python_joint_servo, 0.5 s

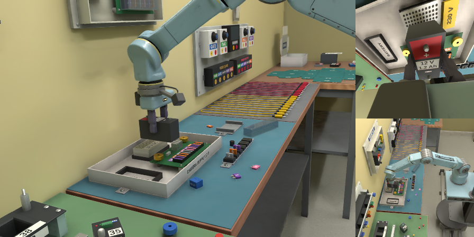R joints -24 56 -17 69 -2 67 -11, 682 167 92, 0 0 -100, -3 -100 0, 42. Torso joints 522. Base. Camera 230 855 342, 47 -84 -27, -88 -47 -6
arm.servo_j([-0.410, 0.970, -0.292, 1.211, -0.039, 1.172, -0.200])
arm.gripper.move(0.042)
torso.move(0.522)
base.move(0.000, 0.000, 0.000)

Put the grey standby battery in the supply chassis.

arm.servo_j([-0.557, 1.053, -0.284, 1.062, -0.064, 1.249, -0.070])
arm.gripper.move(0.033)
